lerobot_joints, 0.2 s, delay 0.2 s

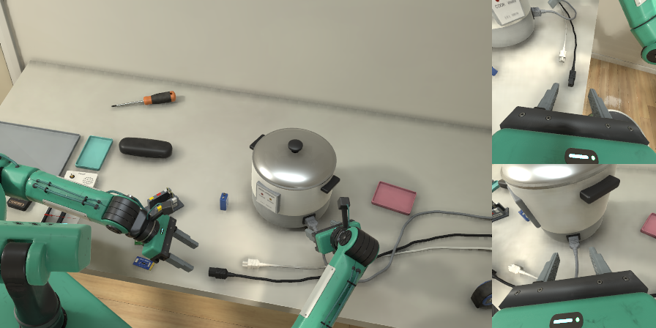R joints 43 4 -5 78 48 -88 131, 762 -116 89, 35 68 -64, 89 -45 1, 60. L joints 57 55 -74 132 51 -48 -157, 486 84 84, 41 -63 -66, -84 -55 1, 60. Torso joints 555. Base. Camera -189 -648 1511, 52 43 -74, 65 -76 1
{"right_j1.pos": 42.6, "right_j2.pos": 4.4, "right_j3.pos": -4.5, "right_j4.pos": 77.9, "right_j5.pos": 48.5, "right_j6.pos": -88.2, "right_j7.pos": 131.5, "right_grip.pos": 54, "left_j1.pos": 56.7, "left_j2.pos": 54.7, "left_j3.pos": -73.6, "left_j4.pos": 132.4, "left_j5.pos": 51.2, "left_j6.pos": -47.9, "left_j7.pos": -156.6, "left_grip.pos": 54, "t1.pos": 555.4, "forward.pos": 0.0, "left.pos": 0.0, "turn_left.pos": 0.0}

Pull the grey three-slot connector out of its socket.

{"right_j1.pos": 42.6, "right_j2.pos": 4.4, "right_j3.pos": -4.5, "right_j4.pos": 77.9, "right_j5.pos": 48.5, "right_j6.pos": -88.2, "right_j7.pos": 131.5, "right_grip.pos": 54, "left_j1.pos": 53.7, "left_j2.pos": 53.7, "left_j3.pos": -75.1, "left_j4.pos": 130.4, "left_j5.pos": 46.7, "left_j6.pos": -45.8, "left_j7.pos": -156.7, "left_grip.pos": 54, "t1.pos": 555.5, "forward.pos": 0.0, "left.pos": 0.0, "turn_left.pos": 0.0}
